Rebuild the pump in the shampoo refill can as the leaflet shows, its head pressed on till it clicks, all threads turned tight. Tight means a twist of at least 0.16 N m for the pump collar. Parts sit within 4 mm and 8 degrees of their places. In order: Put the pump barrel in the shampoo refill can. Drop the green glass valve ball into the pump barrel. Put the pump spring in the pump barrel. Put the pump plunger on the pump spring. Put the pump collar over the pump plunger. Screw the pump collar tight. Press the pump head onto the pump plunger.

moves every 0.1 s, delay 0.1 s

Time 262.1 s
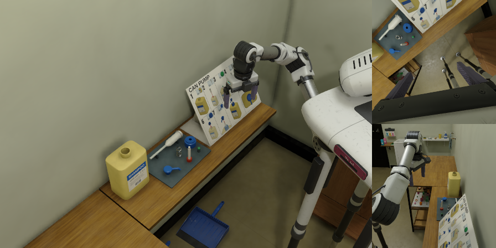C543 R549757551499600500590501543110e612741601

hold
B501502502
B502508507
B504516513
B505523520
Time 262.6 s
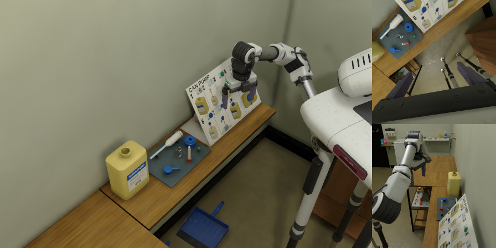C543 R547757549499600499590501544110e609741600

B507530526
B508535530
B509538532
B509539534
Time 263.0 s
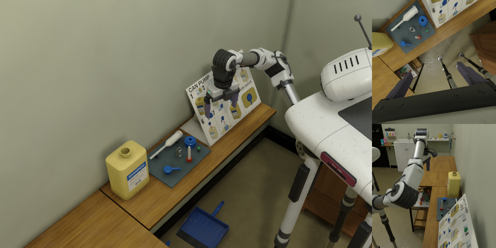C543 R527757537499600499586501551110e588741593

B509539534
B509537533
B508533529
B506528525
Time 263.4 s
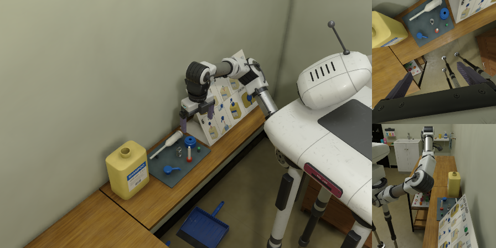C543 R505757519500600500580501559110e560741581

B505522519
B504515513
B502508507
hold
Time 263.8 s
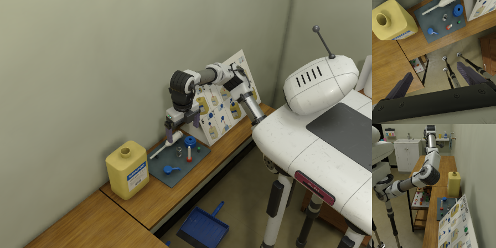C543 R494757508500600500577501563110e543741572

hold
hold
hold
hold
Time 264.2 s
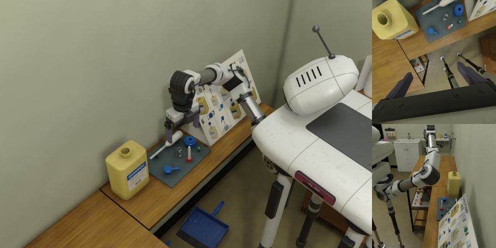C543 R494757508499600499577501564110e542741572

hold
R499506510501506500496
R498513522502512501487
R497521534502518501500
R496525541503522501487
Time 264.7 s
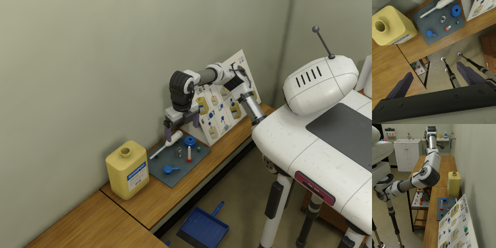C543 R494759513499600501582500557102e545742574

R496528545504525502500
R496529546504526502491
R496529547504526502500
R496528547504526502492
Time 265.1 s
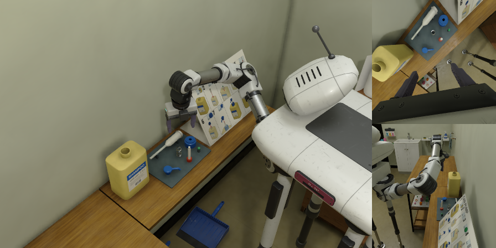C543 R492771531498600506597500524080e556747582

R496528546504526502500
R496528546504526502491
R496529547504526502500
R496529547504526502489
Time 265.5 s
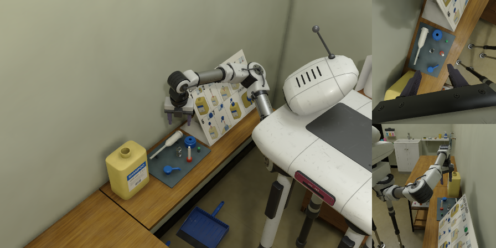C543 R490784551499599512599503485063e566751587

R497529544504528502500
R498529541504529502497
R498532537504522501500
R498536532503513501500
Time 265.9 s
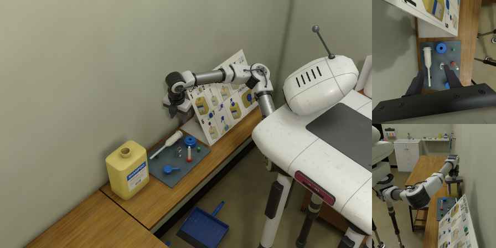C543 R488796570503599517584507447049e571754589

R500541524501506501500
R501543516
R501537510
R501526505
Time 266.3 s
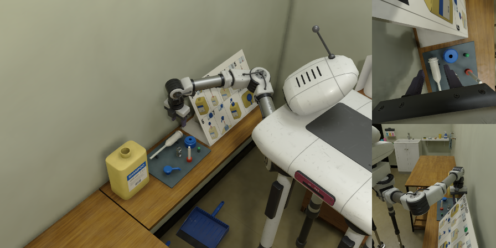C543 R488813582504598518577509436049e573762592

R501513502
hold
R500500500
hold
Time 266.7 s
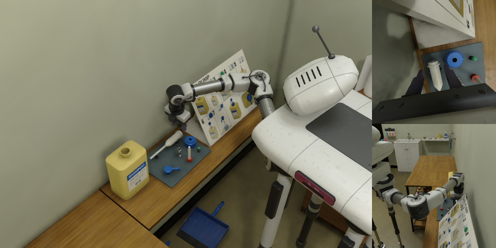C543 R488820583504598518577509437049e574765593

R500501500
R499507502
R499514505
R500520506
R501522505
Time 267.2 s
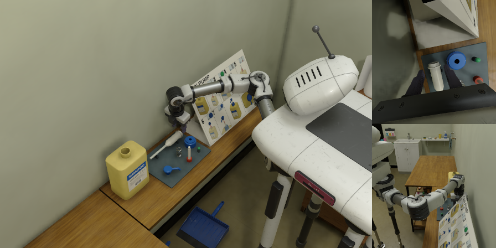C543 R488825584504598518577509437049e574766594

R501521504
R500518503
R501516503
R501513503
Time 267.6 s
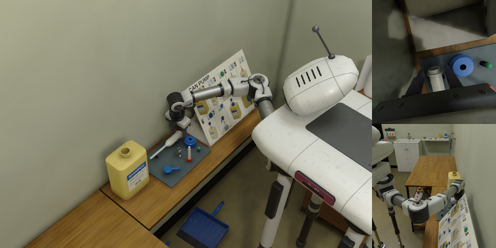C543 R488833586504598518577509437049e574771594

R500508502501500500500
hold
R500500499
R501499500500500500485
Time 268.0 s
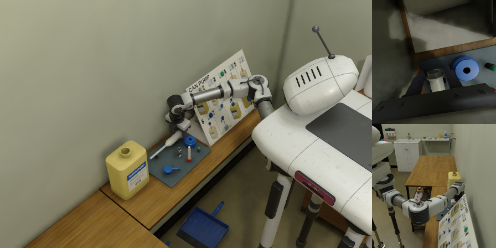C543 R488836587504598519577509437049e574772595

hold
R500500500
hold
hold
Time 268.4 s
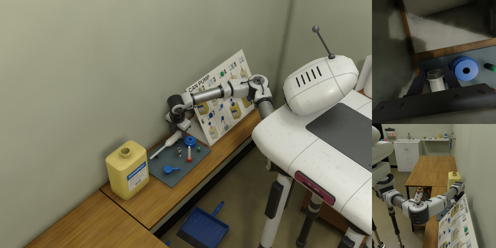C543 R489836587504598519577509437045e574772595

hold
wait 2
R499488497
R498475495
R498461492
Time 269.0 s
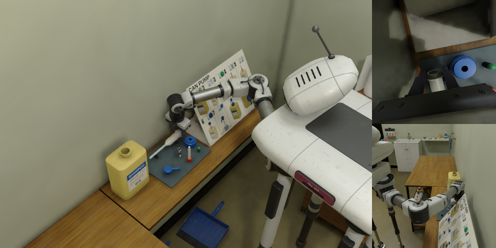C543 R488834586504598519577509437040e574771595

R497452490
R496447488
R495448487501499500500e492477492
R494452489508494500500
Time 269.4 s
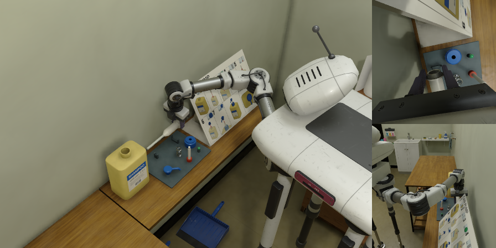C543 R487812581504598520577509437040e573761592

R494457491517489500500
R492455490523485501500
R490451489526483501500
R489448487527482501500e491471483
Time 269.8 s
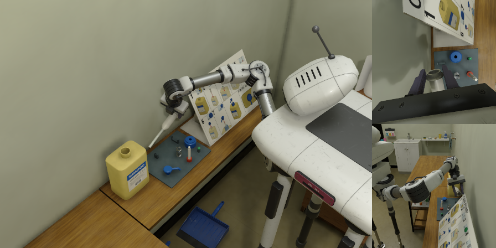C543 R485795578499592540585522452040e569748586

R489446485527482501500e491479486
R488445484526482501500e490484488
R487445484526483501500e492484487
R486446482526482502500e493486488
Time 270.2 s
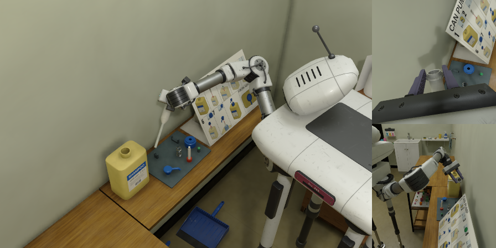C543 R479769570480566573593536493040e565738580

R484448480527482502500e492491491
R482453477528482501500e489497494
R479460475527482501500e487500495
R474466470523484501500e481500493
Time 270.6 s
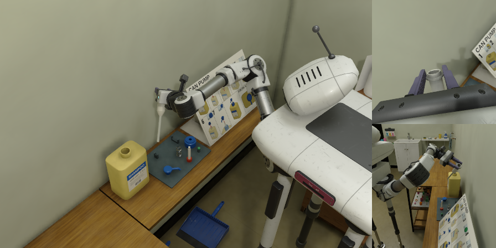C543 R472748561457532584589533533040e562734576

R470471466519487501500e473501489
R466477461517489501500e467502485
R463483459516489501500e465502482
R461489458516489501500e465502481
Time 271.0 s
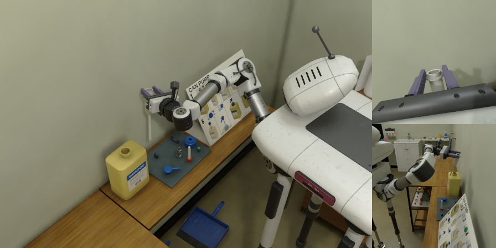C543 R459736546441508580580521556040e551734571

R461493457516489501500e467503480
R462495458515489501500e471503479
R464496461514490500500e475503480
R471497469511492500500e481504485
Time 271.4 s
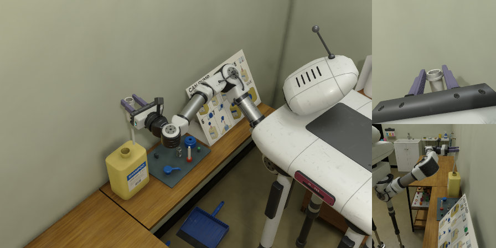C543 R442732528429490570570507571040e536735562

R480498478508494500500e485507492
R490499489504496500500e492507498
hold
hold
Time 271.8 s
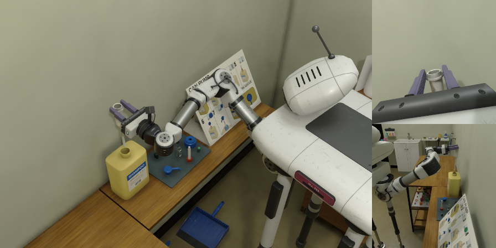C543 R435732519425483563564500577040e529737557

R500501501
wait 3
R500500501
hold
hold
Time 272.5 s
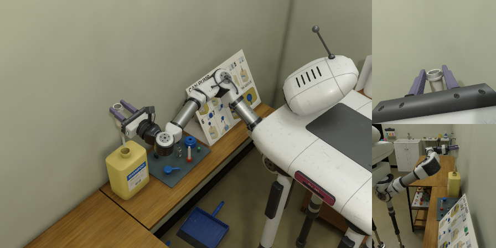C543 R435732520424483563564500577040e530737558

hold
R500510498
R500520497
R499530498
R499535499
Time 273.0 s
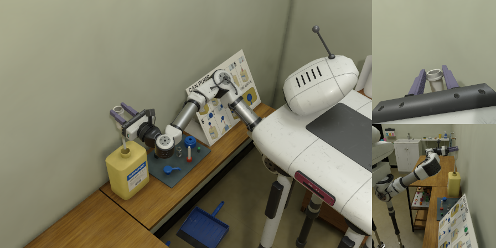C543 R435736519424483563564500577040e528739558

R500538500e489517503
R500538501
R500538500
R500536499
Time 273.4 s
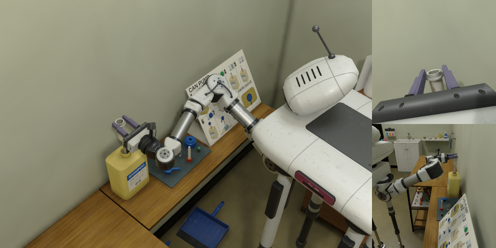C543 R435752519424483563564500577040e524745559

R500529500e494506497
R500521500e497500496
R500511500
hold
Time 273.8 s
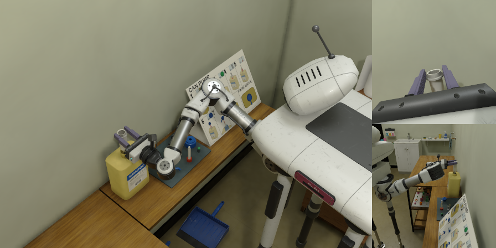C543 R435764519424483563564500577040e521748557

hold
hold
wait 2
R501499500
hold
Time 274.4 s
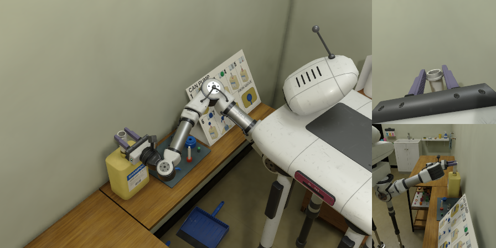C543 R435765519425483563564500577040e521748557

R500499499
hold
hold
R499503503
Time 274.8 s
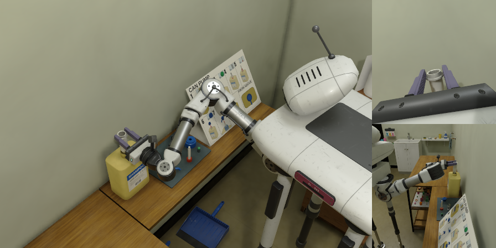C543 R435765519425483563564500577040e521748557

R498507505499500500500
R498510504e500500500
R498512503e499498497
R499517501e497499496
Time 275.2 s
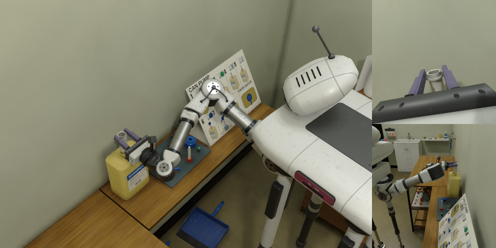C543 R434768521425484564564501577040e521749557

R499523501e494502494
R500526500e493503493
R500526500e492505492
R499523500e493504493
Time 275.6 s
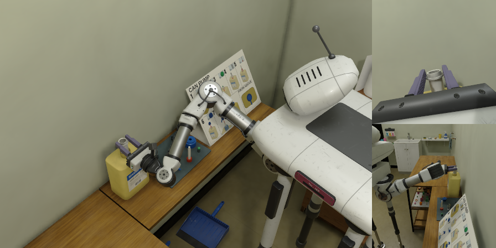C543 R434776521425484564564500577040e519749555

R498521501e494504495
R497516502e496503496
R498513502500500499516e497503497
R498508501e498502498
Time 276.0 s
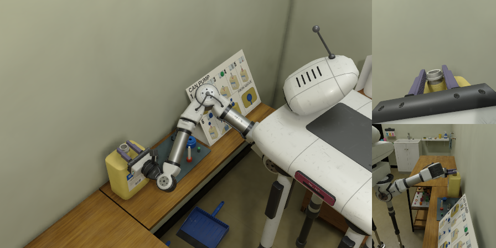C543 R434784521425483564564501577040e516750552

hold
hold
hold
hold
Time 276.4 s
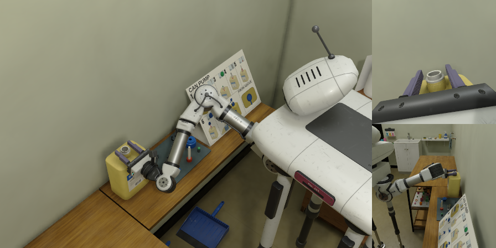C543 R434786521425484564564500576056e516751552

hold
hold
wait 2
R508494494
R517488488
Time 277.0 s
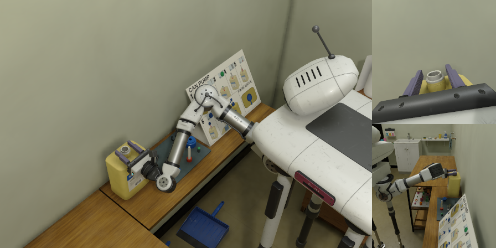C543 R434786521425484564564500576056e516751552

R527484487498500499500
R533486493496501496500
R536495510490501490500
R536506527485501485500
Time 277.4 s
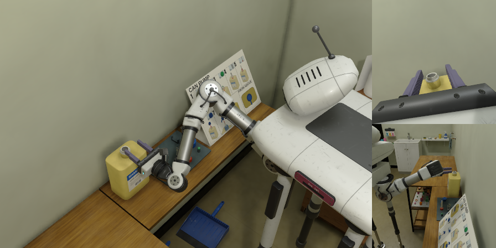C543 R446781517424490564564501576056e519746553

R538512537483502482500e546500548
R539513539482502482500e552506549
R540513538482502482500e557511547
R541513538482502482500e561515542
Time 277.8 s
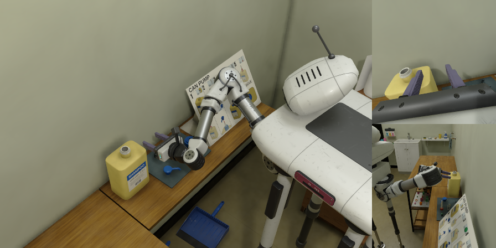C543 R463785532427526564567503575056e538745571

R541513538483502481500e564520539
R541513537482502481500e564524532
R541516535481502480500e561528526
R541520533480502479492e555531520
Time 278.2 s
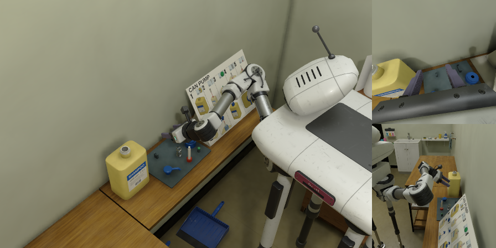C543 R481791548441560554569504572056e565753588

R539527529479502478500e545533514
R537534524478502478483
R535541518478502477500
R533545513478502476483e519523503
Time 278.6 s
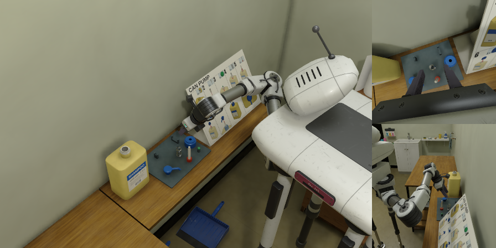C543 R496801558463586534572503570048e586767595

R529544510478502476500e512518502
R525539509481502479500e509512501
R516531505488501487500e505507500
R507523502495501494500
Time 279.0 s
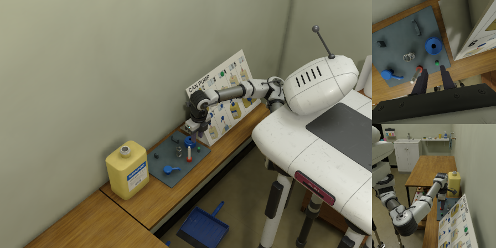C543 R509821563497600503574500567031e593776596

R502512500
R500504500500500500500
R500500500
hold
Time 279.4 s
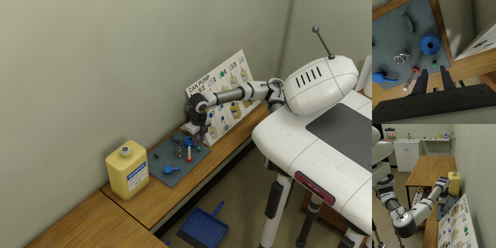C543 R510825564500600500574500567031e593778596

R500501500
R501507500
R501514500
R501517500
R501517500
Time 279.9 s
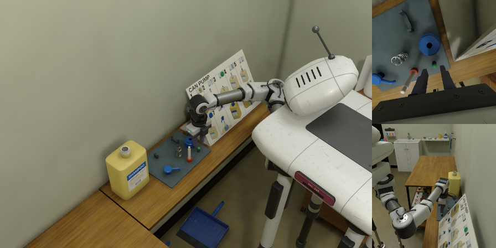C543 R510828564500600500574500567031e594779596

R501516500
R500513500
R500507499
hold
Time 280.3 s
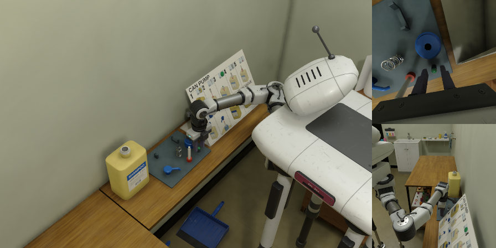C543 R510835564500600500574500567031e595783596

R500500500
R500500500500500500479
hold
hold
hold
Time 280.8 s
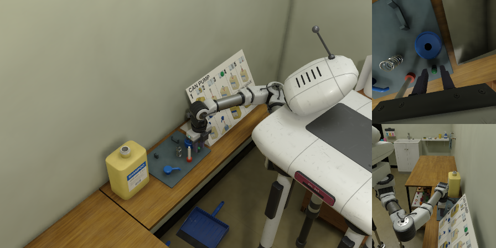C543 R511836563500600500574500567023e595783596

hold
hold
hold
R500500500500500500497
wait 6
R500489500
R498476499
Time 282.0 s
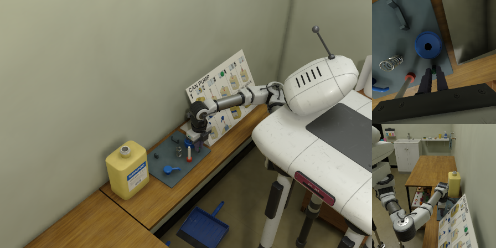C543 R511836563500600500574500567013e595783596

R493463496
R487456493
R479455488
R471459483e465460493
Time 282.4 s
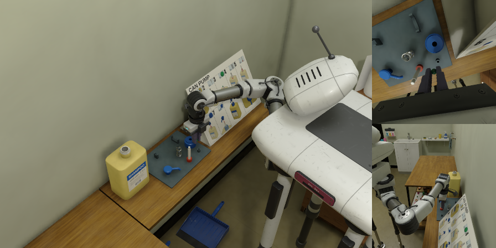C543 R507819561500600500574500567013e591775596

R464467478e460460490
R461473476
R459477475
R458478474
